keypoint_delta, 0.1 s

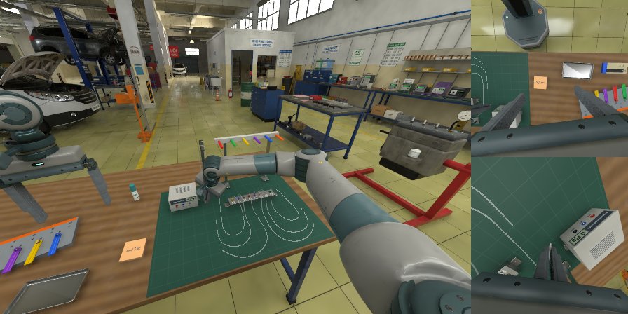R -137 574 586, -21 93 29, -82 -33 47, 6. L -430 336 313, 0 100 0, -90 0 -44, 128. Camera 619, 0 49 87, 100 0 0

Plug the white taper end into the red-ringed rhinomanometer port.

R485498484499501487520506495 L500500500500500500500500500
